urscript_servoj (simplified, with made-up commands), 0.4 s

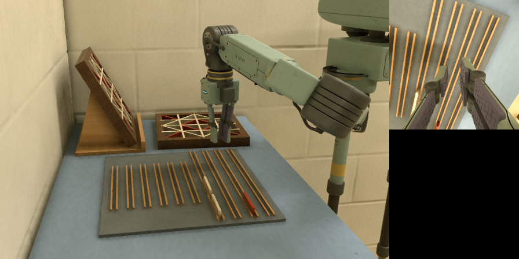R joints -52 103 64 128 62 100 1, 539 -95 915, -2 -2 -100, -99 -12 2, 18. Torso joints 560. Base. Camera 956 851 1281, -33 -89 -32, -94 34 0
servoj([-0.9014, 1.8057, 1.1195, 2.2402, 1.0808, 1.7453, 0.0115])
rq_move(217)
set_torso([0.560])
set_base([0.000, 0.000, 0.0000])

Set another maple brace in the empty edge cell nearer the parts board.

servoj([-1.0899, 1.8055, 1.2049, 2.1531, 1.1669, 1.7327, 0.5130])
set_torso([0.561])
